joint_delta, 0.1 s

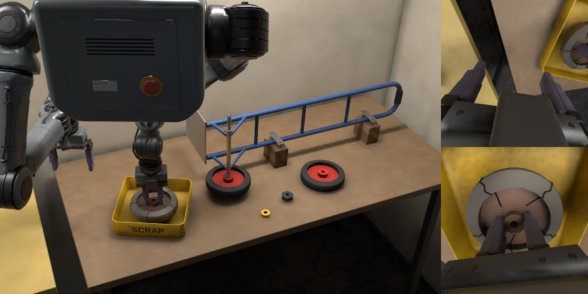R joints 56 -2 -127 79 -50 -27 -14, 249 15 56, 0 0 -100, 10 -99 0, 32. L joints -38 5 -6 132 7 -94 0, 217 236 216, 0 0 -100, 0 -100 0, 94. Torso joints 594. Base. Camera -1124 -209 1242, 81 1 -58, 1 -100 0

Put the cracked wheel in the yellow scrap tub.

R472504512468511491463468 L500499500499500501499500 B500500500
